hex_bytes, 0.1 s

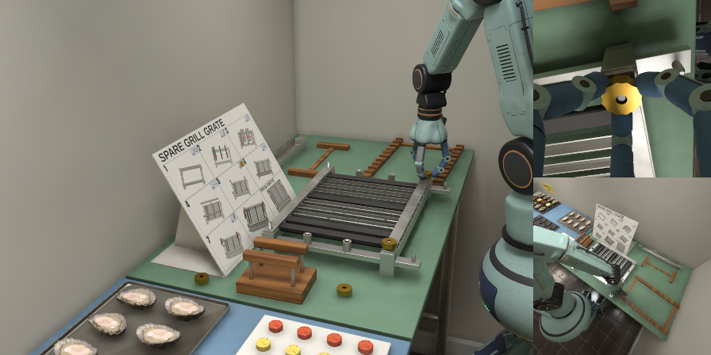R 394 585 1432, 0 100 0, 40 -1 -92, 23, tips 0 -20 146, 17 10 145, -17 10 146. Base. Camera 664, -2 38 93, 100 4 0

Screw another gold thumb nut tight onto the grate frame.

800800800800800800EFF8007DA8128368188207D0823820800800800
